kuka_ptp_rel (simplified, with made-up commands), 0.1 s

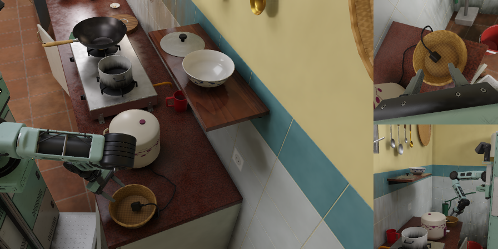R joints 4 90 28 134 -154 88 8, 540 -17 907, 62 -12 -78, -47 -85 -23, 61. Torso joints 934. Camera 764 -743 2100, 4 68 -73, 100 -1 5

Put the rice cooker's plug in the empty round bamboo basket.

PTP_REL {A1 -0.36, A2 -0.89, A3 1.00, A4 2.17, A5 1.29, A6 1.42, A7 0.69}
SET_torso({t1 -1.7})
